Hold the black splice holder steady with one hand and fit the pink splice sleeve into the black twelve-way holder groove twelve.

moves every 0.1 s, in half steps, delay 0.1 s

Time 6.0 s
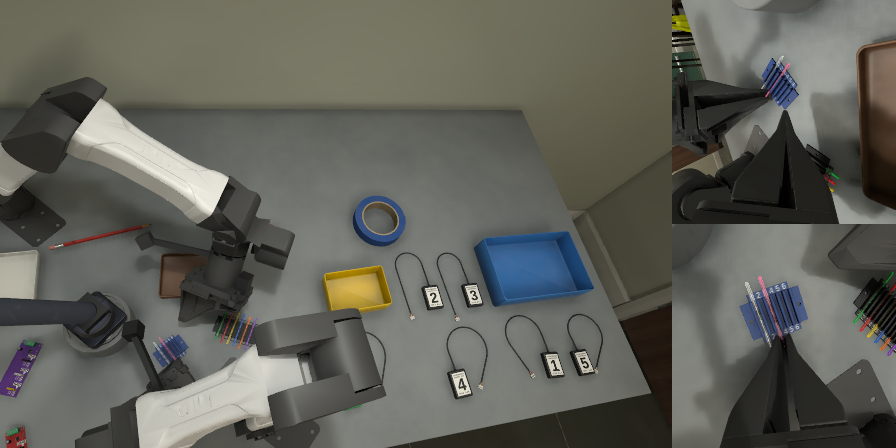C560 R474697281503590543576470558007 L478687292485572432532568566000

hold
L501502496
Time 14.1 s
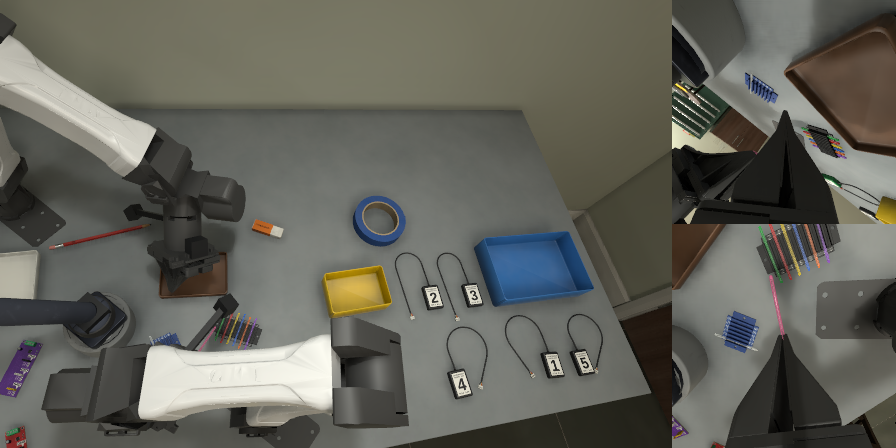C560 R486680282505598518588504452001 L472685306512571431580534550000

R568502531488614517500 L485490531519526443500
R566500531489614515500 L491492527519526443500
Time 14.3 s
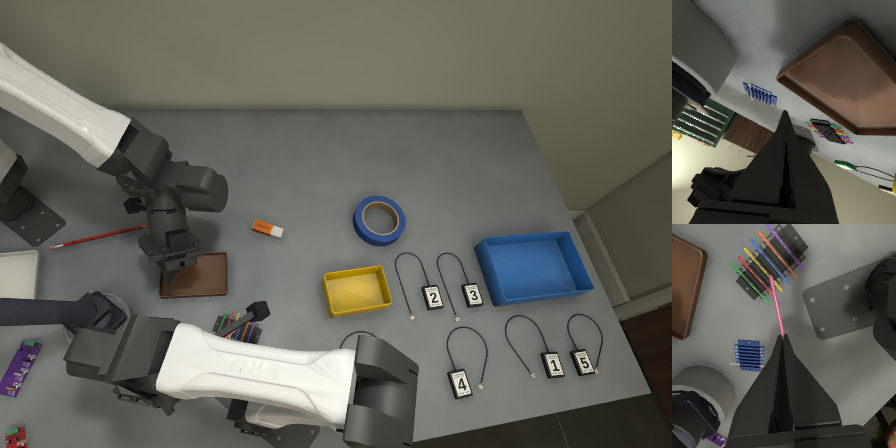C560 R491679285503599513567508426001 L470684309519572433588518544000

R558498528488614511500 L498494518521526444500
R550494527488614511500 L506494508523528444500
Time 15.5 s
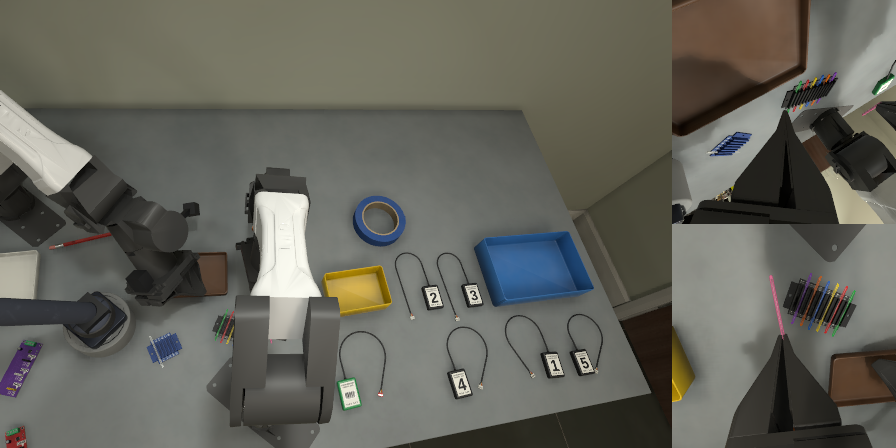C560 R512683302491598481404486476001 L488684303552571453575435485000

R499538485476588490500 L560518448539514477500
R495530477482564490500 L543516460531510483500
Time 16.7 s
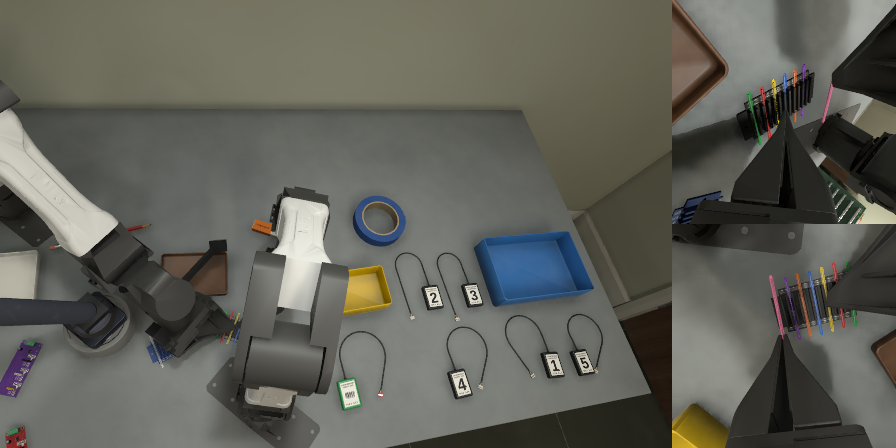C560 R510692300485596475404491525001 L499689290564567463557426465000

R494516500 L470558513507502517500
L453582520512502527500
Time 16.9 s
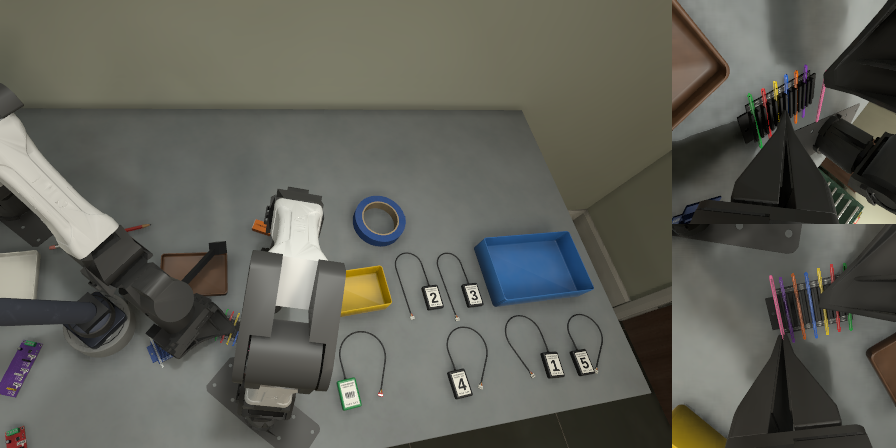C560 R509694300485596476403490522001 L499690291565566463557425466000

R496506499 L440600528516502533500
L438604532518500536500
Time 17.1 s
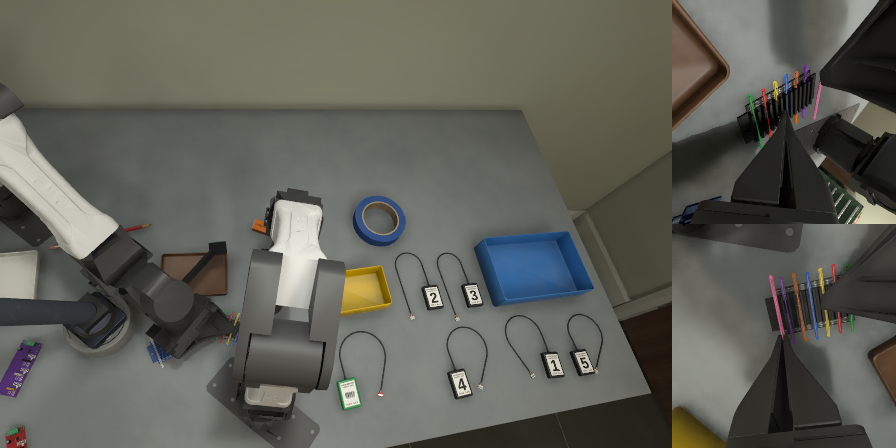C560 R509694300485596477403490521001 L499690290565566462557425466000

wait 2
R497506501500500500500
R494510504502500501500
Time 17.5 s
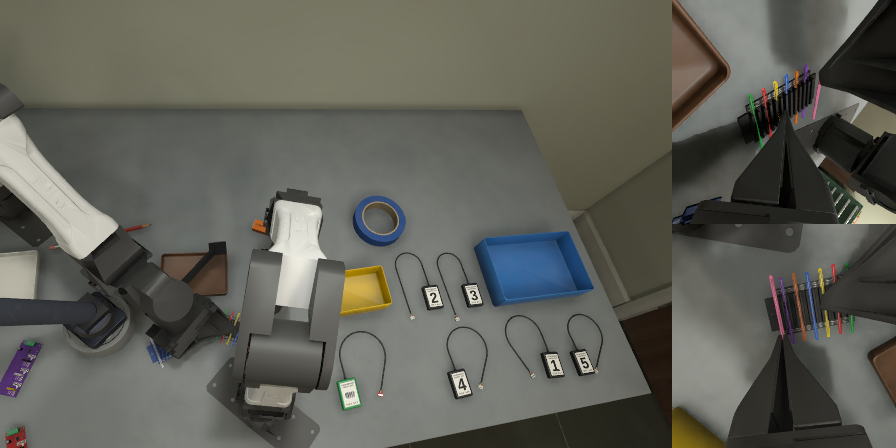C560 R509694300485596476403490521001 L499690290565566462557425466000

R494512504
R496512501
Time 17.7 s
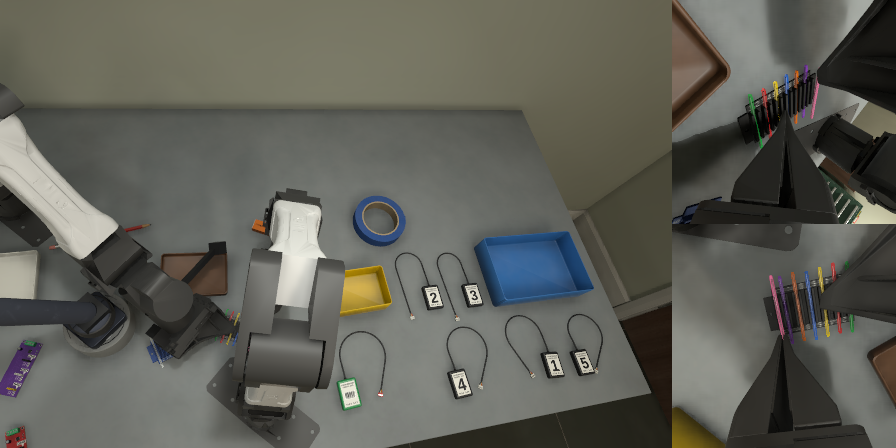C560 R509695300485596477403490521001 L499690290565566462557425466000

R498508499500500500500
hold
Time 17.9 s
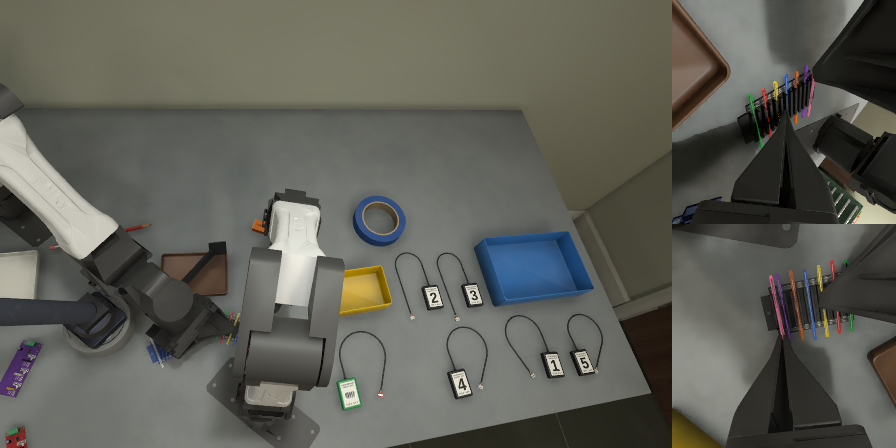C560 R509696301485596477403490521001 L499690290565566462557425466000

hold
R496504501500500500510
R496504501500500500506
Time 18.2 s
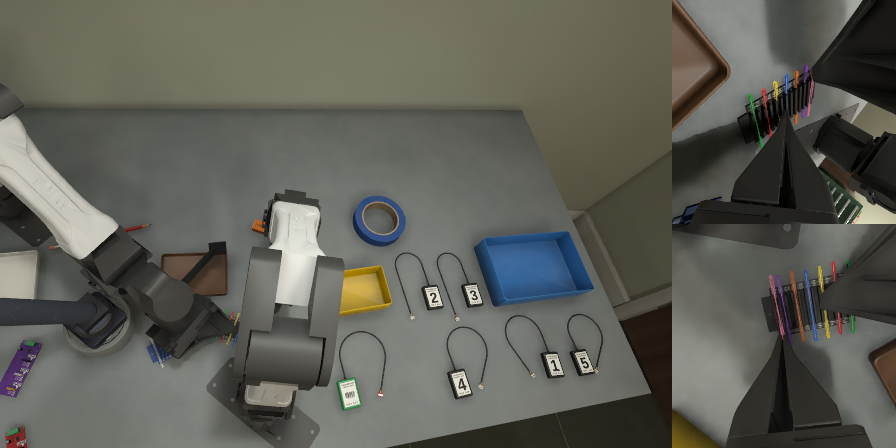C560 R509696300485596477403490521001 L499690290565566462557425466000

hold
hold
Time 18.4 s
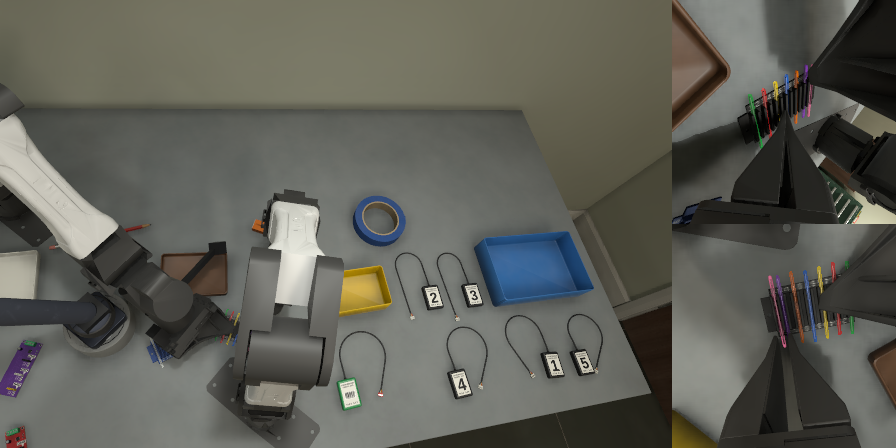C560 R508696300485596477403490521005 L499690290565566462557425466000

R497498501
R498488499
R498482493494500498500
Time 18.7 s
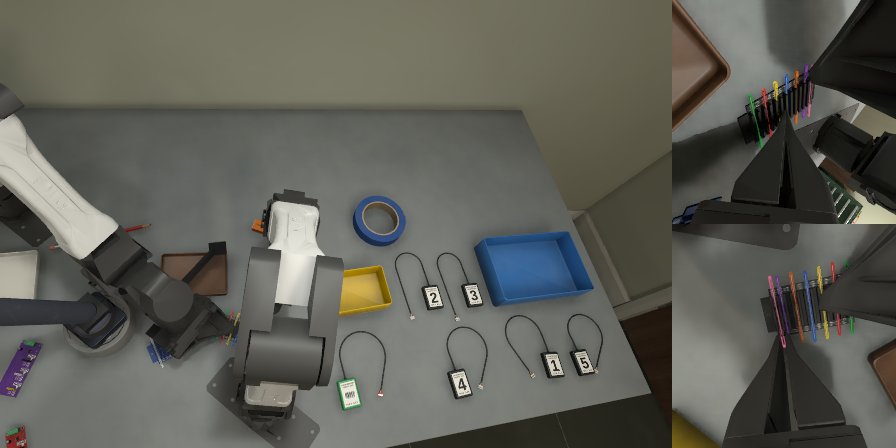C560 R508696300485596477403490521005 L499690290565566462557425466000

R498484487483500494500
R499490478473498491500
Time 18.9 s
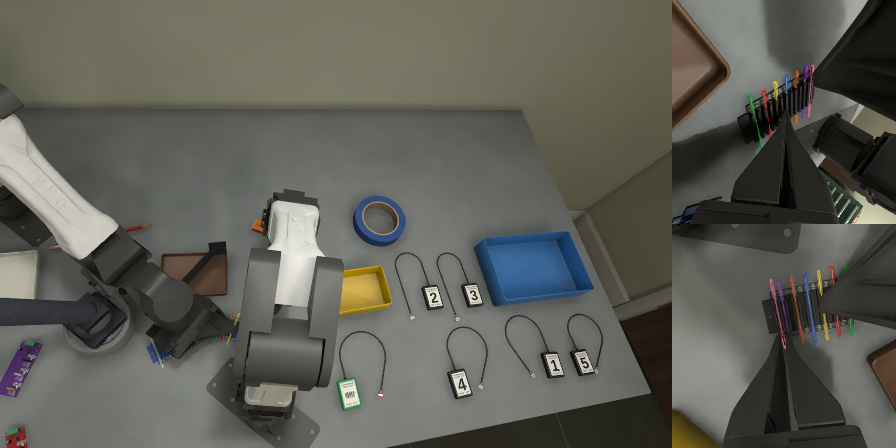C560 R508694299486596475403491521005 L499690290565566462557425466000

R501496473466496488500
R501500473472496490500
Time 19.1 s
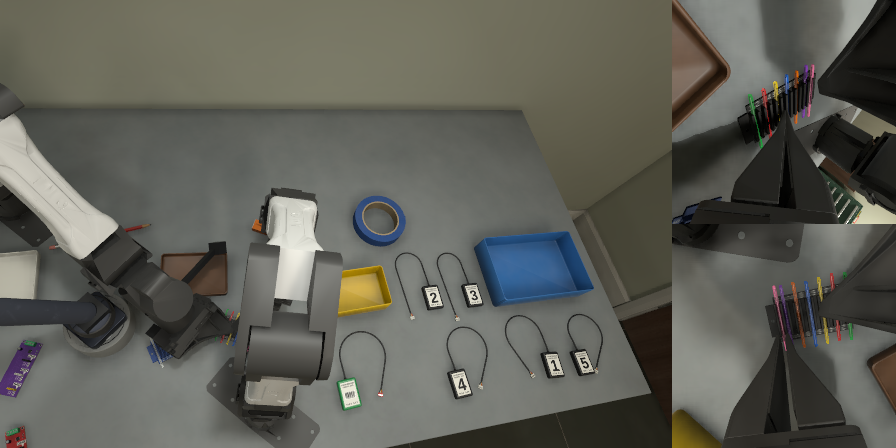C560 R508694297488594467402495521005 L499690290565566462557425466000

R498506480
R498506489
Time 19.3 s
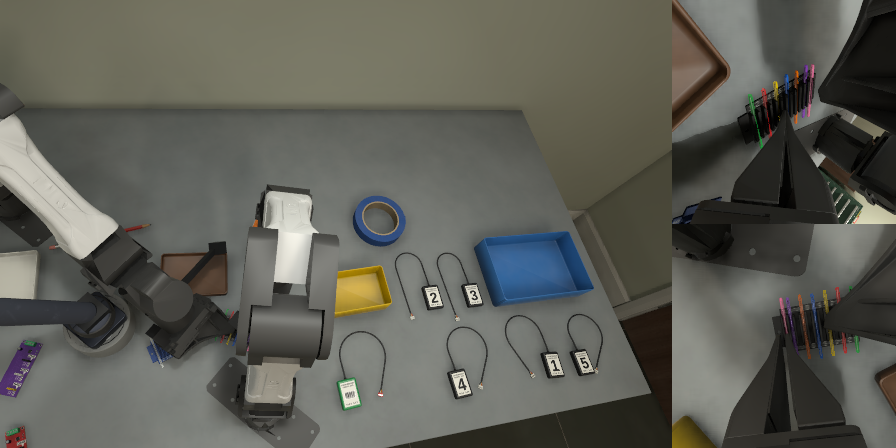C560 R508694295491591459402499520005 L499690290565566462557425466000

hold
hold
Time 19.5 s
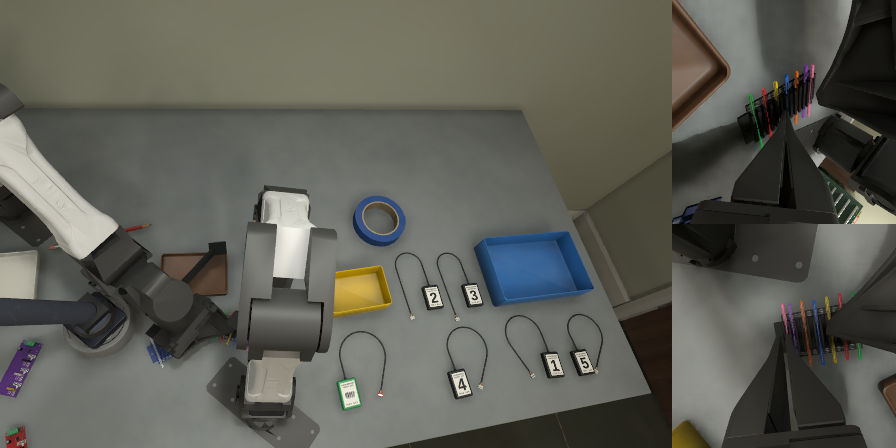C560 R508694295491590458402500520005 L499690290565566462557425466000

hold
R500504494498500499500
R499506491496502499500
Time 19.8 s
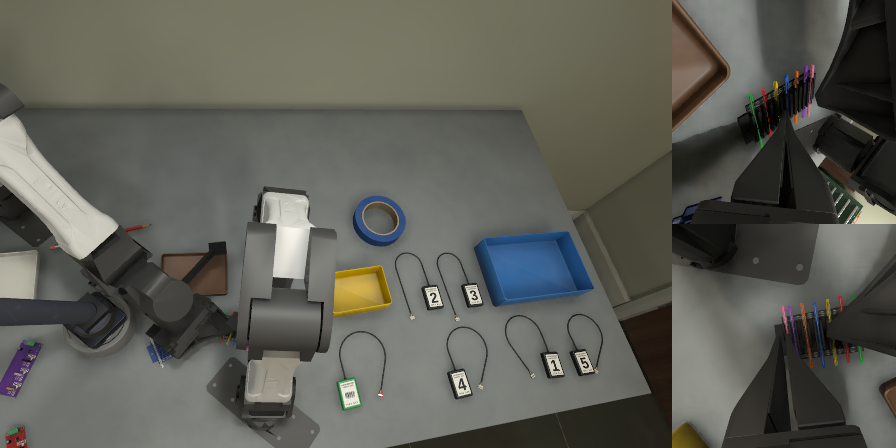C560 R508694294491590458402500520005 L499690290565566462557425466000

R499508491
R501514496
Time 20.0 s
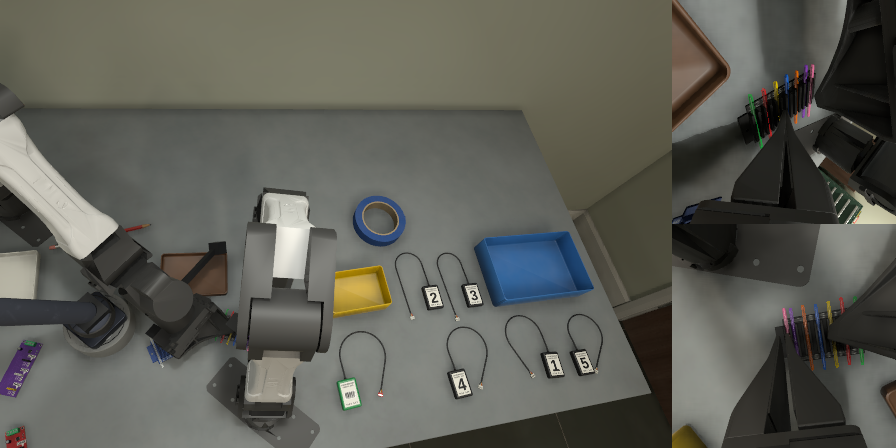C560 R508695293491590457402500521005 L499690290565566462557425466000

R504524512507498498500
R506534527514498496500
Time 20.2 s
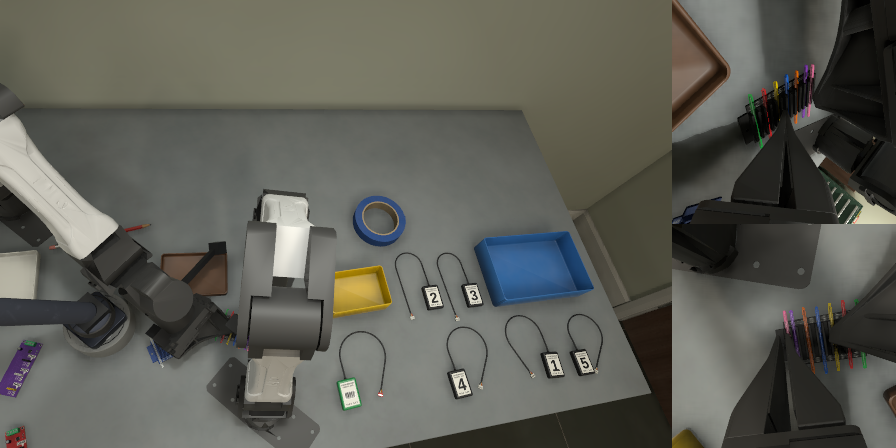C560 R508695293491590457402501521005 L499690290565566462557425466000

R507536530516498495500
R507532530
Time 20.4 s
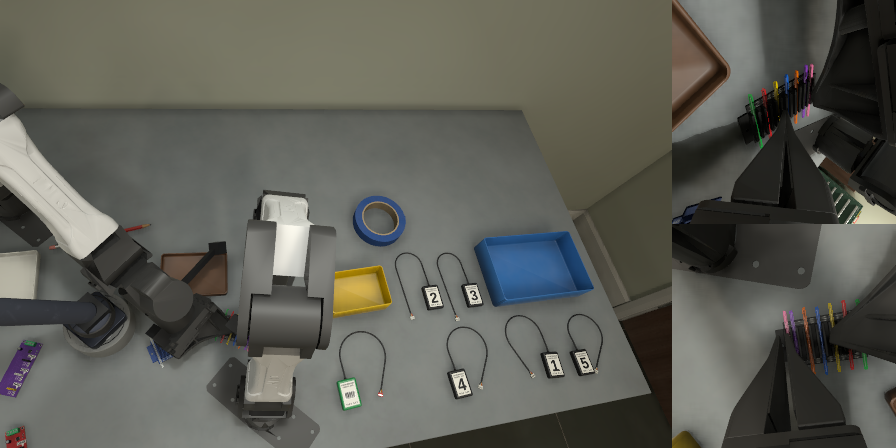C560 R508696293492590457402501521005 L499690290565566462557425466000

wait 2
R505504510505500497500
R503482497498500499500 L442598533518500534500
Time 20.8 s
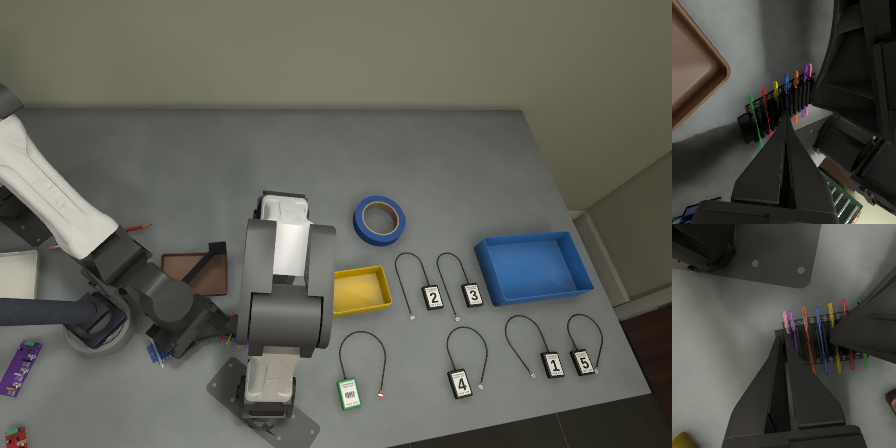C560 R508696293491590457402501521005 L499690290565566462557425466000

R501462498498500499500 L457570526513500525500
R500446506500500500525 L475538517509500516500
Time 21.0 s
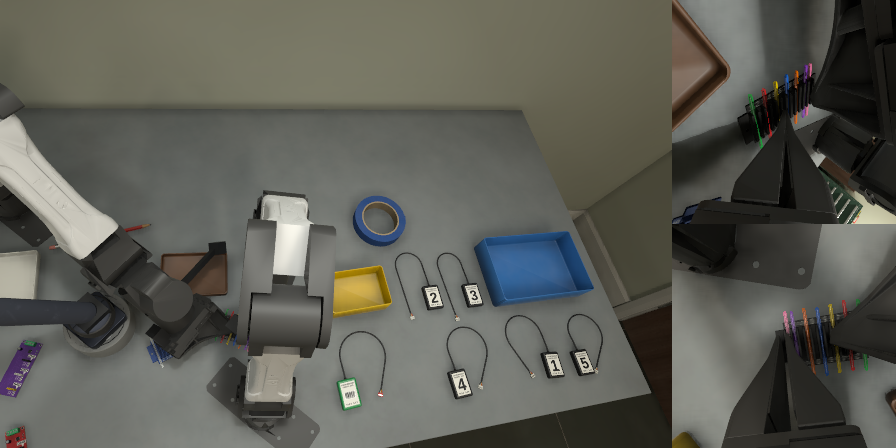C560 R508695293491589456402501521005 L499690290565566462556425466000

R501428522503500499500 L489504502502502507500
R501418528 L501472496498500499500
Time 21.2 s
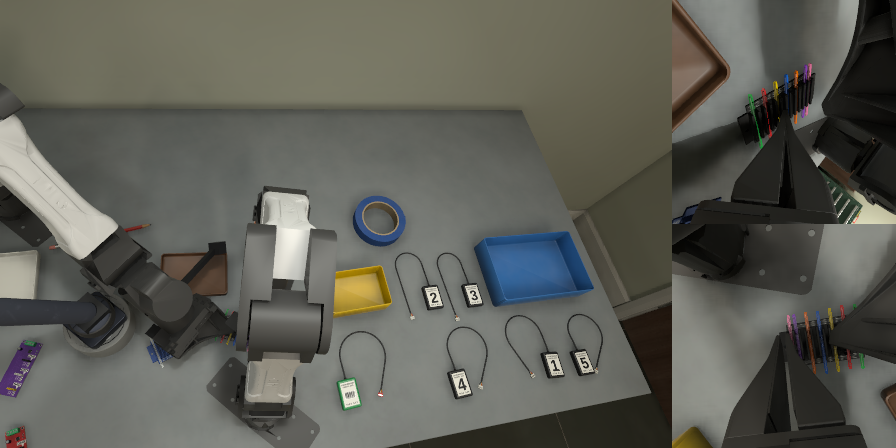C560 R508691293491589455402501521011 L499690290566565462556424466000

R501434522 L491454497500502500500
L480442510503500503530
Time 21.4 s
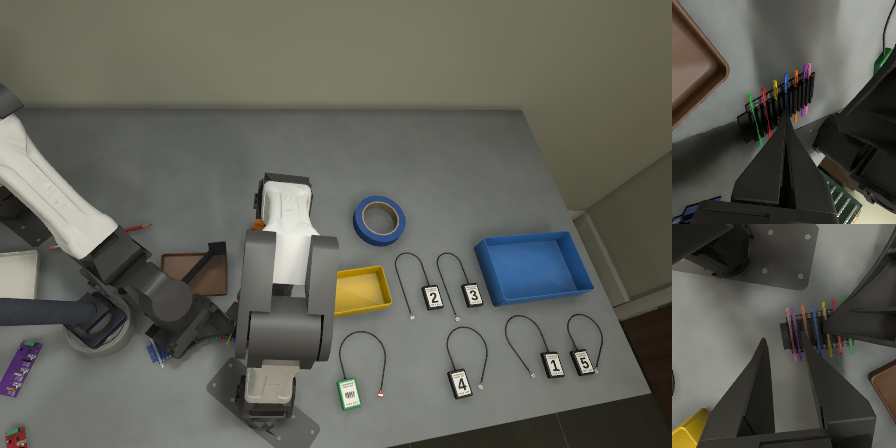C560 R508683296491589455402501521030 L499688290566565462556424466000

R501486503 L464424518
L459416520
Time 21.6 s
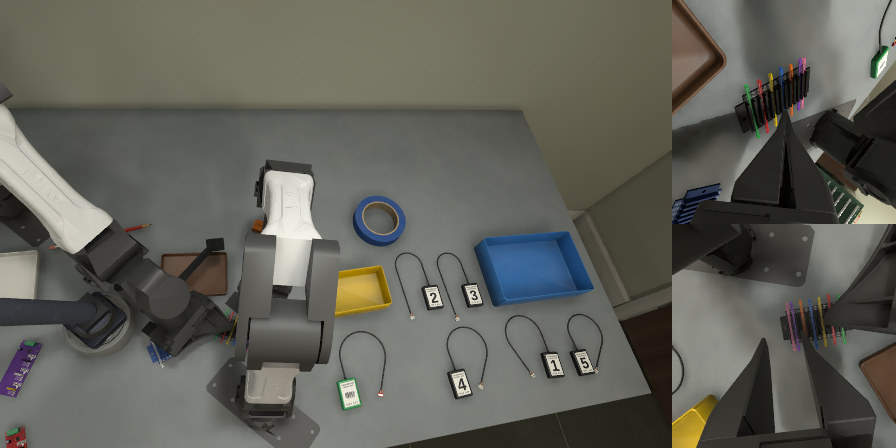C560 R508680296491589455402501521030 L498685291565566463557425465004

L470434515
L482468511
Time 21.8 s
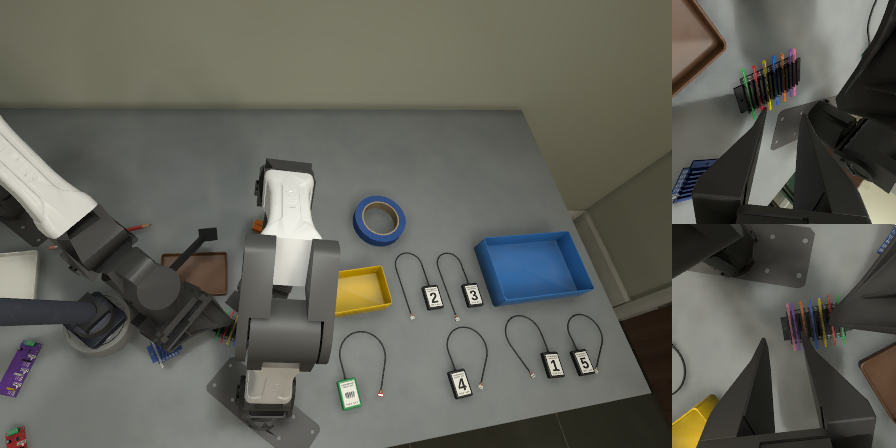C560 R508680296491589455402501521030 L495678293565566463556425465030

hold
hold
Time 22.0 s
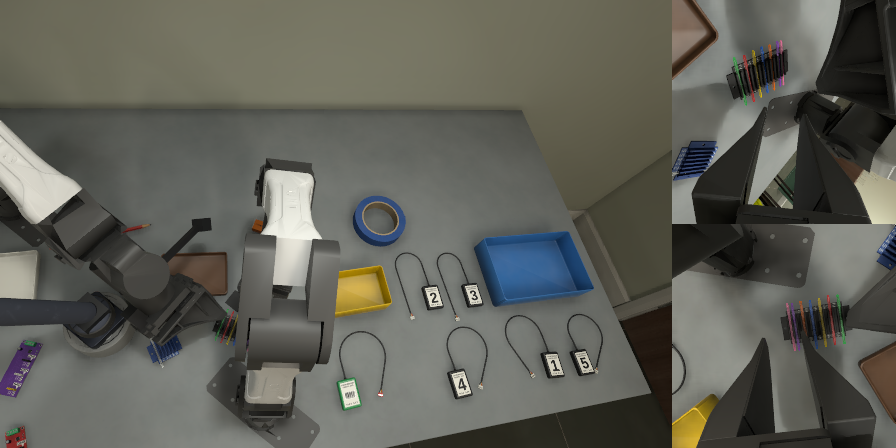C560 R508680296491589455402501521030 L493673294566565463556424466030

hold
hold
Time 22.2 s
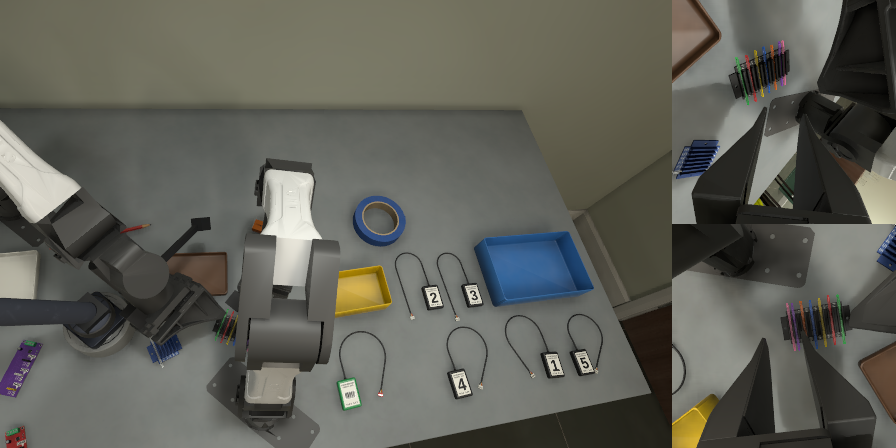C560 R508680296491589455402501521030 L493674294565566463556425465030

hold
hold
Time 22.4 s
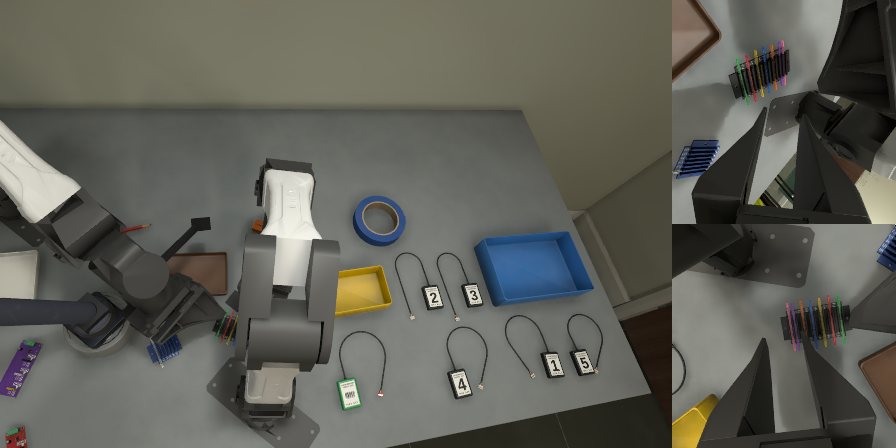C560 R508680296491589455402501521030 L493674294565566463556425465030

hold
hold
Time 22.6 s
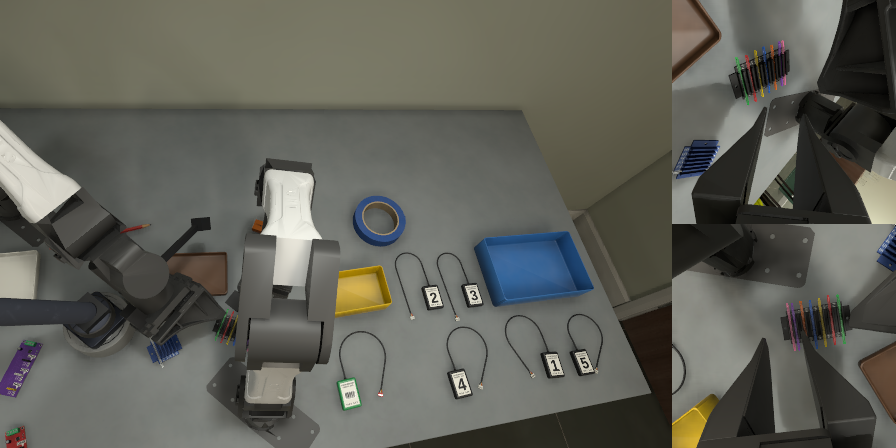C560 R508680296491589455402501521030 L493674294565566463556425465030

hold
hold
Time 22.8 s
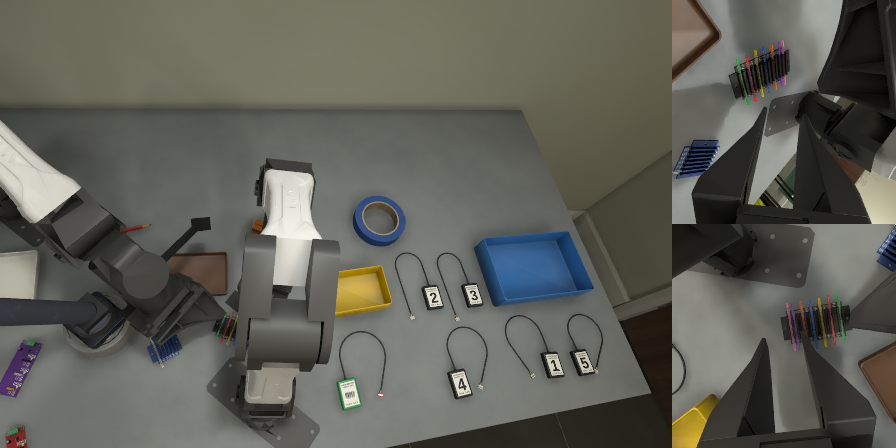C560 R508680296491589455402501521030 L493674294565566463556425465030

done
